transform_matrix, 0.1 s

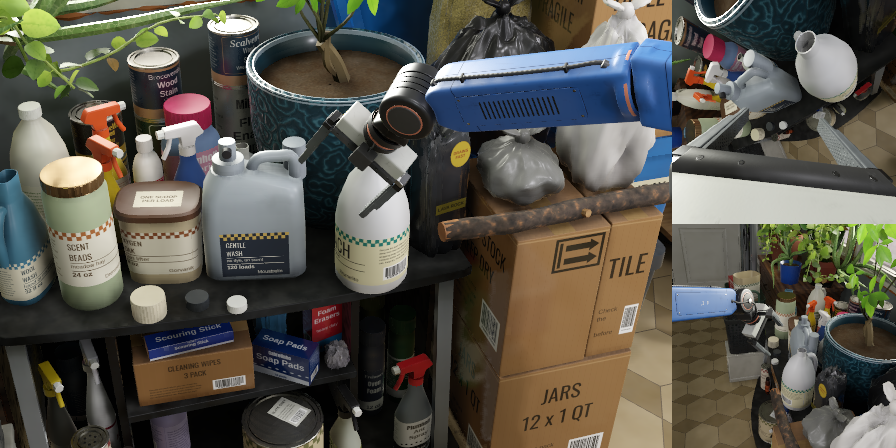R 828 383 284, 55 27 -79, -52 -63 -58, 128. Camera -459 764 1112, 79 -23 -56, -28 -96 0
matrix: 0.652 -0.523 0.549 0.828 -0.731 -0.625 0.273 0.383 0.200 -0.580 -0.790 0.284; gripper: 0.128

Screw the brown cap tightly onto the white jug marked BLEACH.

matrix: 0.748 -0.504 0.432 0.839 -0.629 -0.746 0.220 0.433 0.211 -0.436 -0.875 0.245; gripper: 0.108
